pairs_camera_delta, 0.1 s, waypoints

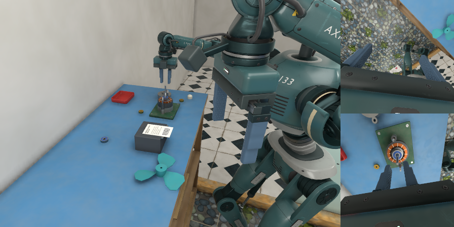R -25 -167 1226, -1 87 49, 97 14 -21, 28. L 101 30 395, -2 87 49, -19 -49 85, 110. Base. Camera 635, 1 -87 -49

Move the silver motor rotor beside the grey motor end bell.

R: position x=-1 y=+2 z=-1 rotation rx=-0.1 ry=-0.1 rz=-0.1 | L: position x=-1 y=-1 z=+0 rotation rx=+0.1 ry=+0.1 rz=-0.2 | base forward=+0 left=+0 turn_left=+0.0
